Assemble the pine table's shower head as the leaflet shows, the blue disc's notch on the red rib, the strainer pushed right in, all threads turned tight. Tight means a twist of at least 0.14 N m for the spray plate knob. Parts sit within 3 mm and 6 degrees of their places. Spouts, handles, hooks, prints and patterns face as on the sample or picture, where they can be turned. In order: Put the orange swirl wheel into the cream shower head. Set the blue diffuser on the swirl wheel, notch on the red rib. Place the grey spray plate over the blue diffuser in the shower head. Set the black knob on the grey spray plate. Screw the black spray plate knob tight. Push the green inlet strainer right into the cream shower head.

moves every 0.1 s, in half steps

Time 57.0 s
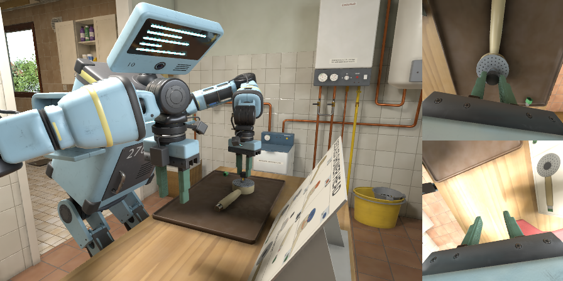C512 R483563381502600504585500448046e417526341 L532583475500600500424500565027e543503547

R541534588516500490500
R543536591518500488500
R545536591518500488500e552520511
R545534593518500490500e558520515
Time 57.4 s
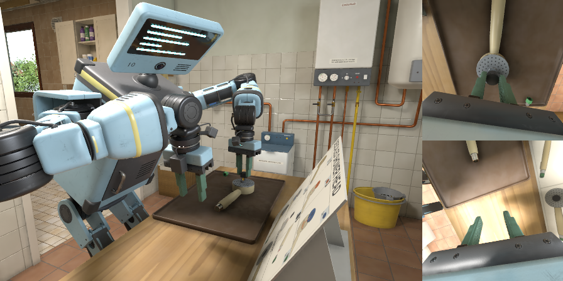C512 R492570400510598516585500448046e428530343 L532583475500600500424500565027e543503547

R545536593518500490500e558526517
R543536591520500488500e554532521
R543536591520500488500
R543536589518500488500
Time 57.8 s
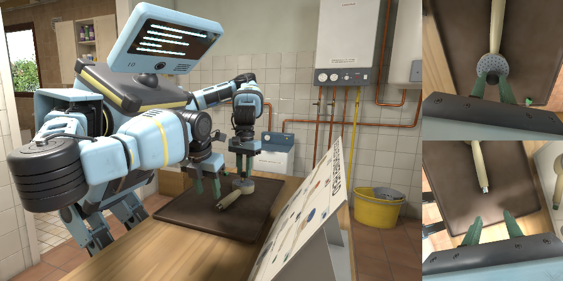C512 R501578420518594529585500448046e440537347 L532583475500600500424500565027e543503547

R543536587516500490500 L500500500
R541532582516500490500
R531524562512500492500
R518514538508500494500
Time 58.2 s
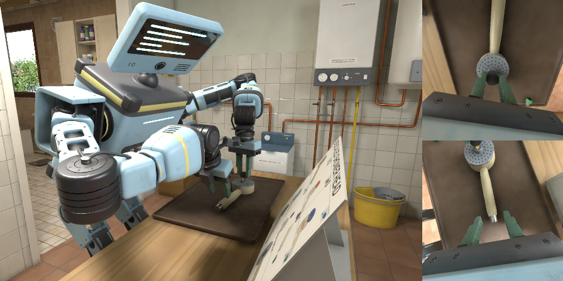C512 R509584436523589539586500448046e451545354 L532583475500600500424500565027e543503547

R508506516
R502502504
hold
R500500500
R500502500500500500496
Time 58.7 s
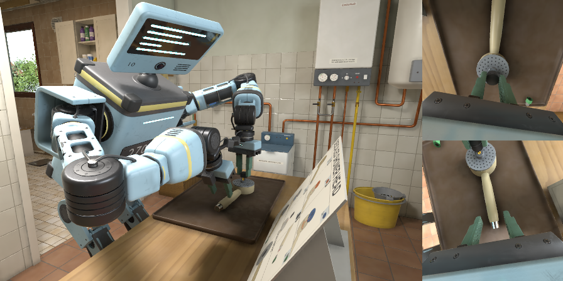C512 R511586440525588541586500448046e452546355 L532583475500600500424500565027e543503547

R502512506e502500500
R504526512
R508538516
R508544520
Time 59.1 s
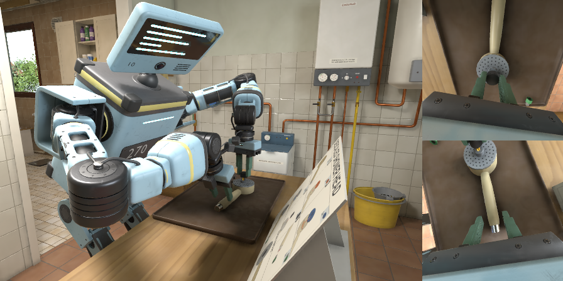C512 R512591442525588541586500448042e453548357 L532583475500600500424500565027e543503547

R508538518500502500500
R506528512
R504516506
hold
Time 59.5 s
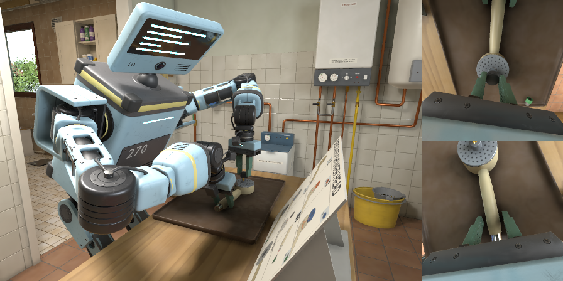C512 R513597445525588541585500448042e455552359 L532583475500600500424500565027e543503547

R500500500
R500500500500500500460
R500500500500500500460
R500500500500500500465
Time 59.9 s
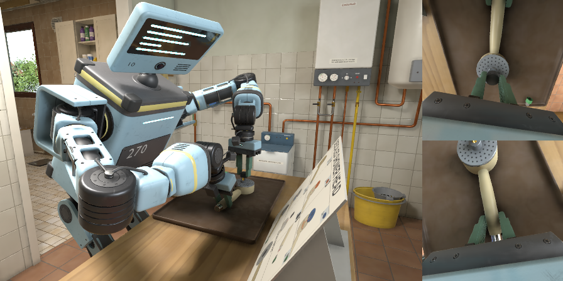C512 R513597445525588541585500447028e455552359 L532583475500600500424500565027e543503547

hold
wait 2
L500500498
L498502496
L496504496
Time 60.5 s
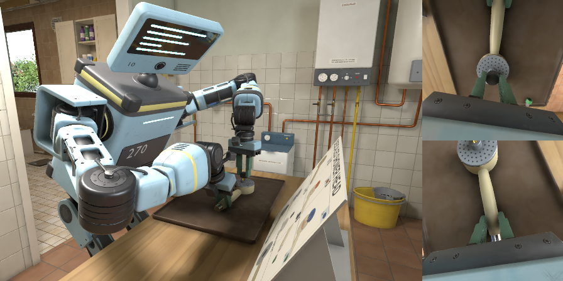C512 R513597445525588541585500447024e455552359 L532583475500600500424500565027e543503547

L498508496
L498512498
L500514500
L500508500
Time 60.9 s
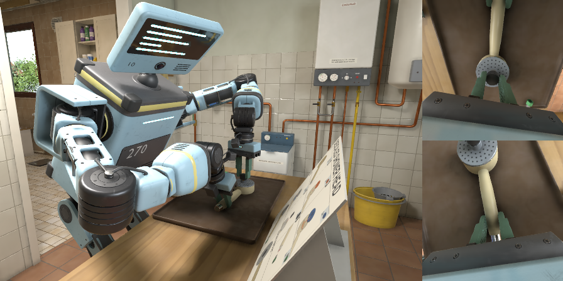C512 R513597445525588541585500447024e455552359 L531585475500600500424500565027e543504546

hold
hold
L500500500
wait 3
L500504500500516500504
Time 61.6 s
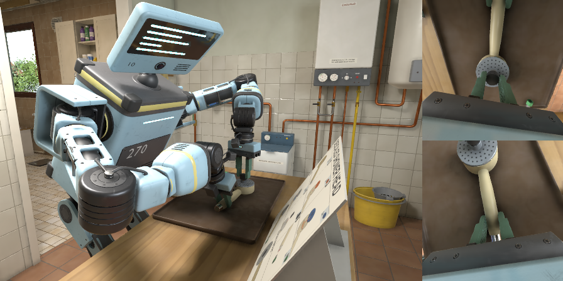C512 R513597445525588541585500447024e455552359 L531585475500600500425500566027e543504546

L500508500500534500500
L500508500500556500500
L500508500500578500500
L500508500500596500500e502508502
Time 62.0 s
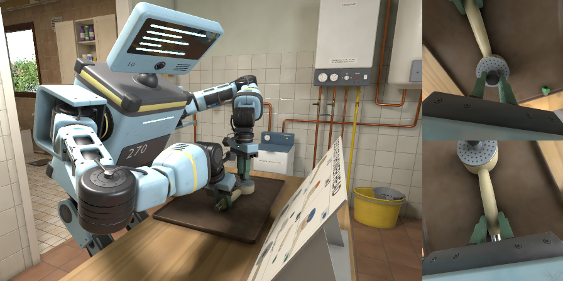C512 R513597445525588541585500447024e455552359 L531585475500600500463500593027e543506547

L500508500500608500500e502508500
L500508500500614500500e502510500
L502508500500616500500
L502508500500616500500
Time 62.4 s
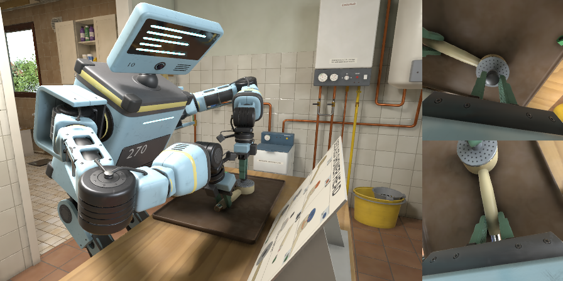C512 R513597445525588541585500447024e455552359 L531585475500600500543500590027e544507547

L502508498500614500500e504514502
L500508498500614498500e502508498
L500508498500614498500e502508498
L500508498502616500500e504514498
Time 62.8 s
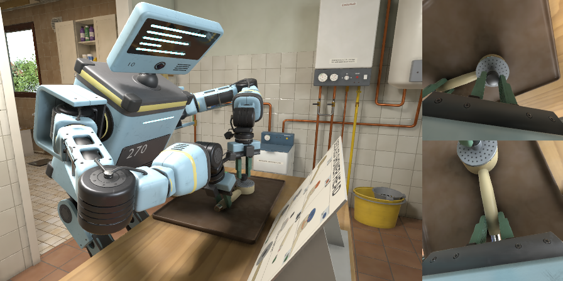C512 R513597444526588540585500447024e455552359 L532585475501600500596499529027e544509548

L500508498502616502500e504514500
L498508498500616500500e502510502
L498506498500614500500e502510502
L498506500500614500500
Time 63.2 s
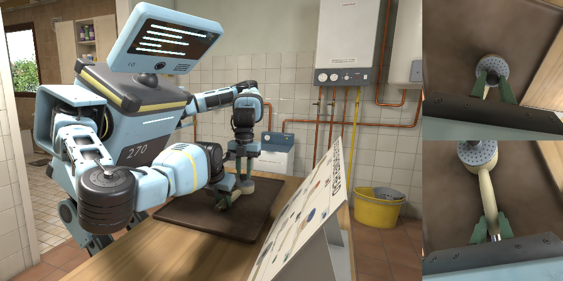C512 R513597444525588540585500447024e455552359 L532585475501600500586500448026e544511548

L498506500500614500500e502512502
L498506500500616500500
L498506500502616500500e502508500
L498506500502616500500
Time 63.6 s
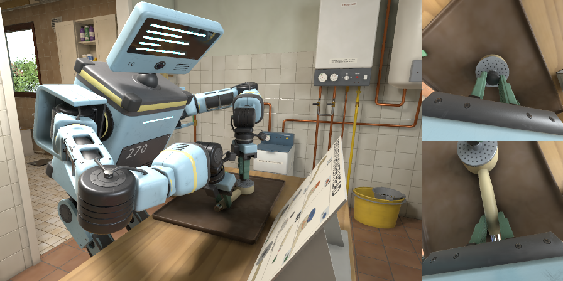C512 R513597444525588540585500447024e455552359 L532585475501600500529499404026e545513548

L498506500502616500500e502506500
L498506500502614500500
L498506500502614500500e500502496
L498506500502614500500
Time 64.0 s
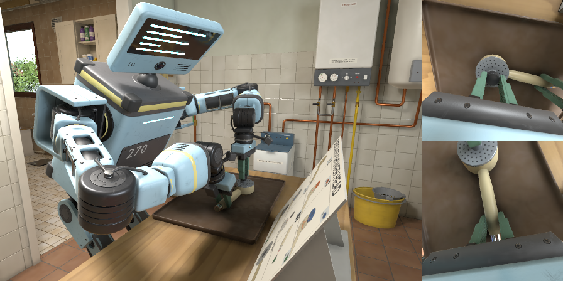C512 R513597444525588540585500448024e455552359 L532585475501600500440500420026e545513548

L498506500502614500500
L498506500502604500500e502506498
L498506500502588500500
L500506500502554500500
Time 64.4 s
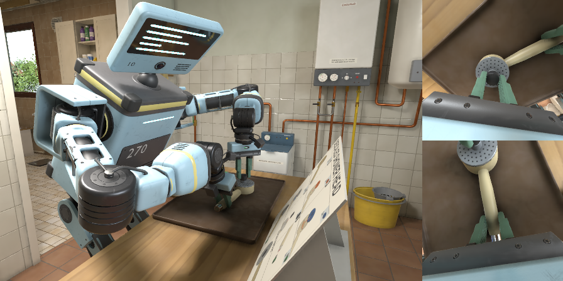C512 R513597444525588540585500448024e455552359 L531585474501600500404500471026e545515549

R500500500502500500500
L500506502500504500500
hold
hold
L500510500502502500510
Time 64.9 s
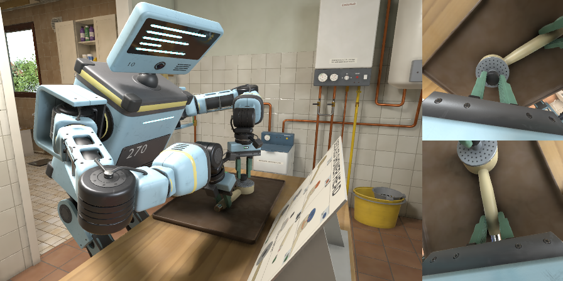C512 R513597444525588541585500448024e455552359 L531585474500600500402500480026e545515549

L500512500500498500500
L500512502500464500500
L500502500500424500500e500496500
L500498500500400500500
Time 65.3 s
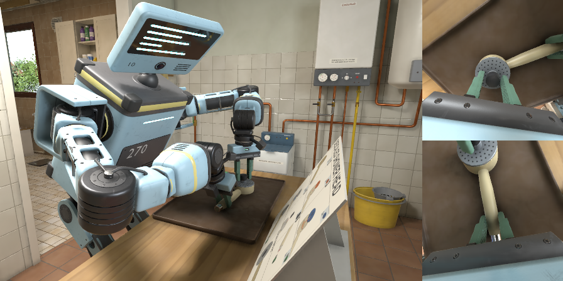C512 R513597444525588541585500448024e455552359 L531587475500600500411500455036e545516548

L500498500498392500500e498490500
L500500500498388500500
L500500500500386502500
L500500500500386502500e500496500
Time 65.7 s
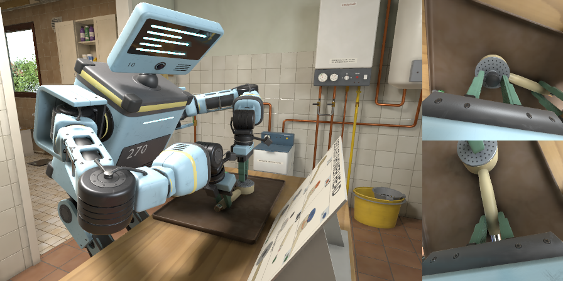C512 R513597444525588541585500448024e455552359 L531587475501600500462500408036e545515548

L500500500500388500500
L500500500498388500500e498492498
L498502500498386500500
L500500500500386500500e498488496
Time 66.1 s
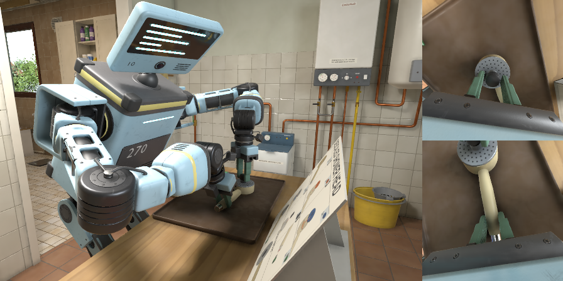C512 R513597444525588541585500448024e455552359 L531587475500600500543500410036e545513548

L500498500500388500500
L500498500498386500500
L500500500498386500500e498494498
L500502500500388500500
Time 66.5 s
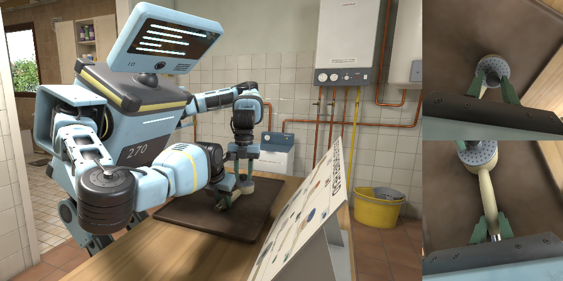C512 R513597444525588541585500448024e455552359 L531587475500600500598500482036e545512548

L500500500500388500500
L500498500500386500500e498490496
L500500500498386500500
L500500500498386500500
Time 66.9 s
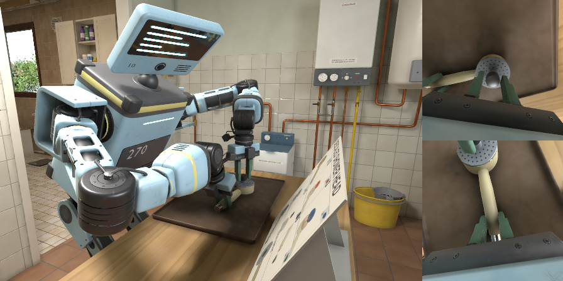C512 R513597444525588541585500448024e455553359 L531587475500600500580500560036e544510547

L500500500498388500500e498490498
L500500500500388502500
L500500500500386502500
L500502500500386500500
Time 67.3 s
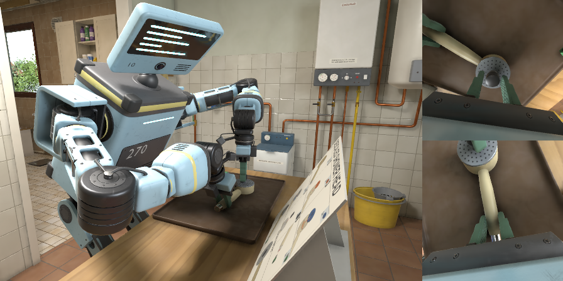C512 R513597444525588541585500448024e455552359 L531587475500600500519500598036e544509547

L500500500500388500500e498488496
L500500500500394500500
L500500500500406500486
L500500500500440500500
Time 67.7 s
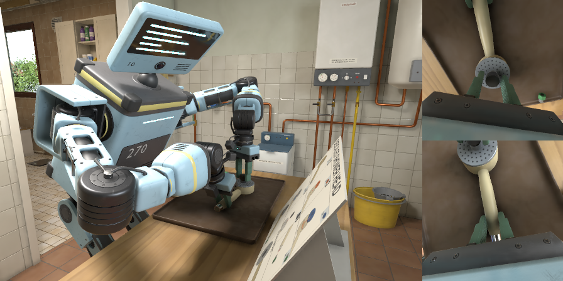C512 R513597444525588541585500448024e455552359 L531587475500600500437500577034e544507546

L500500500500482500500
L500500500500534500500e500500502
L500500500500578500500
L500500500500602500494e500502500
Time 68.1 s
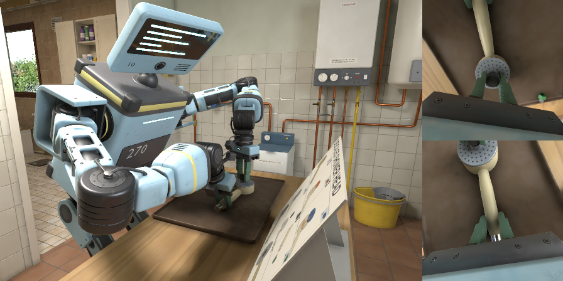C512 R513597444525588541585500448024e455552359 L531587475500600500451500587027e544508546

L500500500500610500500
L500500500500612500500
L500500500500614498500
L500500500500614498500e500504500
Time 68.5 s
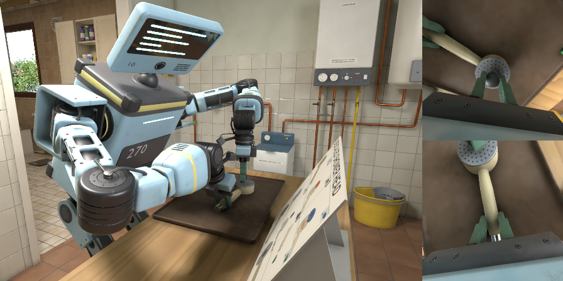C512 R513597444525588541585500448024e455552359 L531587475500600500521500598026e544510547

L500500500502614500500
L500500500502614500500
L502500500500614498500e502508502
L500500500500614498500
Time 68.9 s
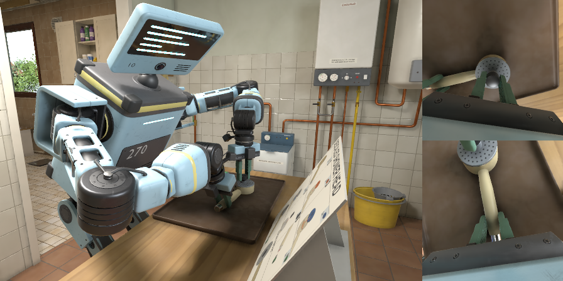C512 R513597444525588541585500448024e455552359 L531587475500600500591500540026e545511548

R500500502 L500500500500612498500
L500502500502612498500e500502496
L500500498500614498500
L500500498500614500500
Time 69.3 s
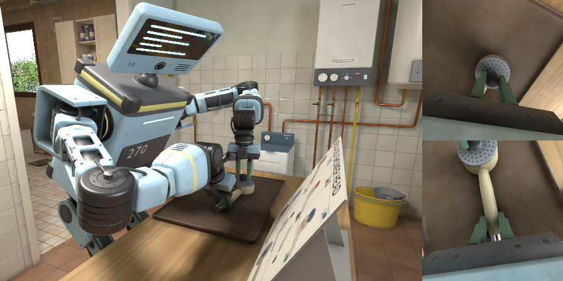C512 R513597444525588541585500448024e455552359 L532587475500600500595500469027e545512548

L500500498500614500500e500502498
L500500500500614500500
L498500500500614500500
L500500500500612500500e502508502
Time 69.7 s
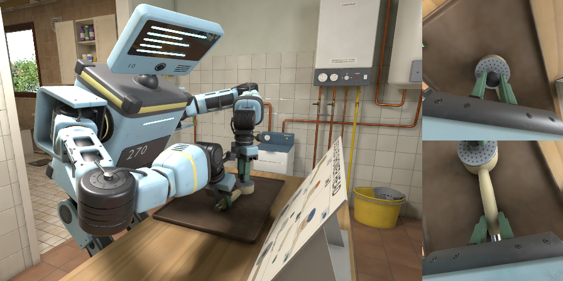C512 R513597444525588541585500448024e455553359 L531587475500600500531500405026e545514548

L500500500500612498500
L500500498500614498500
L498504500502614500500e500504496
L500500498502614500500
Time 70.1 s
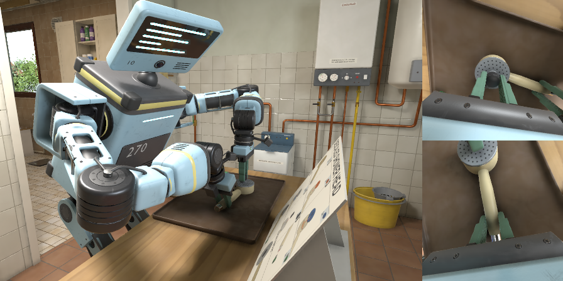C512 R513597445525588541585500448024e455552359 L532587475500600500451500413026e545515548

L498500500500612500500
L500500500500608498500e500500502
L500500500500596498500
L500500500500560500500
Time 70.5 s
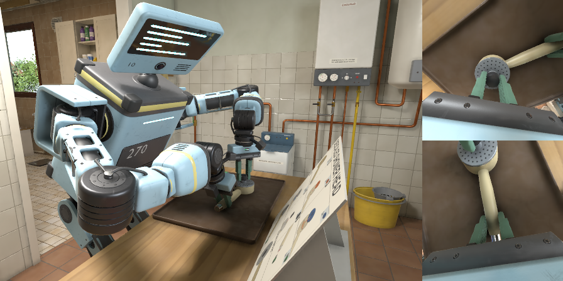C512 R513597445525588541585500448024e455552359 L531587475500600500404500473026e545516549

L500500500500522500500
hold
hold
L500500500500502498510
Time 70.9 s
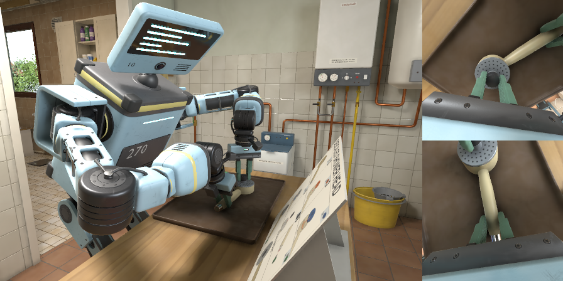C512 R513597445525588541585500448024e455552359 L531587475500600500402500482026e545516549

L500500500500498498500
L500500500500462500500
L500500500500422500500e500496500
L500500500500398500500
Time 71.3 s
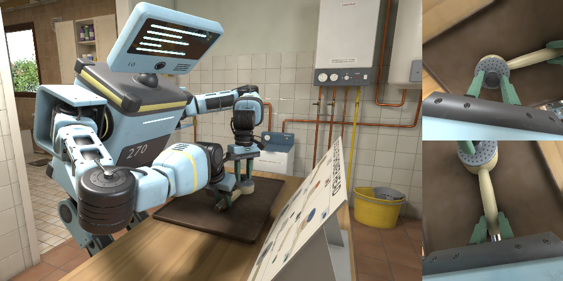C512 R513597445525588541585500448024e455552359 L531587475500600500415500448036e545516549

L500500500500390500500e498488496
L500500500500388500500
L500498500498388500500
L500498498498386500500
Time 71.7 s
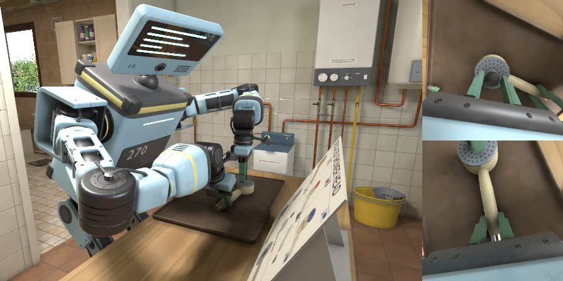C512 R513597445525588541585500448024e455553359 L531587475501600500480500402036e545514548

L500502500498386502500e500494498
L500500500500386500500
L502500500500386500500
L498506502500388502500e500500502
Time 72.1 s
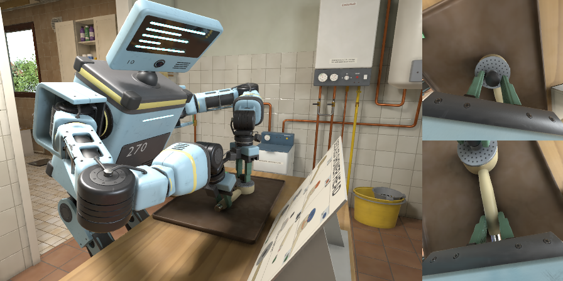C512 R513597445525588541585500448024e454551359 L531587475500600500560500420036e545514548

L500498500498388500500
L500498500498386500500e498492500
L500498500500386500500
L500500500500388500500e498490494
